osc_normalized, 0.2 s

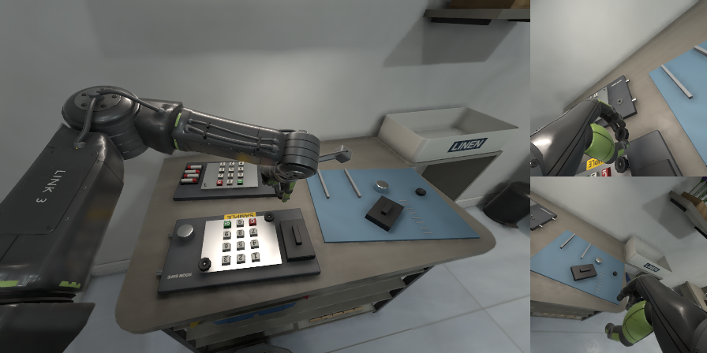R 351 -384 235, -1 0 -100, 100 0 -1, 28, tips 15 17 124, 15 77 125, 6 43 74, -10 40 66, -21 39 60. L 478 34 89, -1 -1 -100, -91 -41 1, 19, tips 16 -30 124, 24 -64 125, 6 -64 125, -10 -42 56, -22 -42 51. Base. Head 10 41. Camera 104 13 469, 75 14 -65, 18 -98 0

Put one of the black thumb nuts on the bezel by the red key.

[0.000, 0.000, 0.000, 0.000, 0.000, 0.000, 0.41, 0.000, 0.000, 0.000, 0.000, 0.000, 0.000, 0.000, 0.000, 0.000, 0.000, 0.000, 0.000, 0.000, 0.000, 0.000, 0.070, 0.360, 0.000, 0.002, -0.002, 0.592, 0.90, 0.000, 0.000, 0.000, 0.000, 0.000, 0.000, 0.000, 0.000, 0.000, -0.001, -0.006, -0.002, 0.000, 0.000, 0.000, 0.000, 0.000, 0.000, 0.000, 0.000]
